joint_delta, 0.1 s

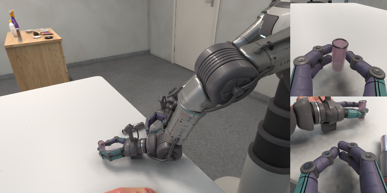R joints 47 -9 98 31 -4 -26 -40, 398 158 21, 36 91 -21, 93 -36 0, 0, tips 0 -4 96, 8 5 97, -8 5 97. L joints 76 22 23 64 -17 64 77, 497 262 26, 98 13 -15, 13 -99 0, 13, tips 0 13 96, 8 -11 97, -8 -12 97. Torso joints 278. Camera 278 620 384, 24 -85 -46, -96 -26 -3

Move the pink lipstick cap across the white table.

R500499500499500499500500t500508496i500493497m500493497 L500500500500500500500487t500491497i500506498m500506498
